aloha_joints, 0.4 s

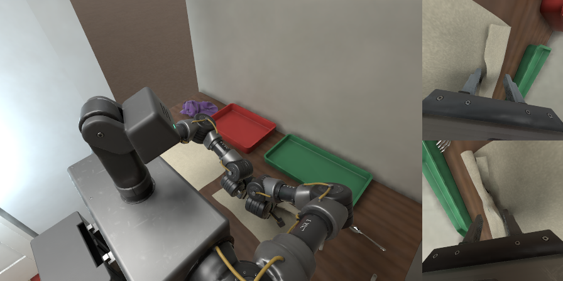R joints 73 4 -117 100 -73 -63 101, 514 -65 855, 67 0 -74, -74 0 -67, 44. L joints 68 7 -108 100 -79 -67 97, 512 64 859, 67 0 -75, 75 0 67, 49. Torso joints 823. Base. Camera 8 -310 1755, 45 58 -68, 73 -67 -9
[1.188, 0.121, -1.886, 1.749, -1.375, -1.163, 1.695, 0.45, 1.272, 0.076, -2.039, 1.753, -1.275, -1.106, 1.767, 0.40, 0.823, 0.000, 0.000, 0.000]

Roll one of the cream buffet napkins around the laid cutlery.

[1.338, 0.131, -1.901, 1.762, -1.292, -0.745, 1.637, 0.50, 1.358, 0.128, -1.940, 1.763, -1.254, -0.734, 1.646, 0.50, 0.823, 0.000, 0.000, 0.000]
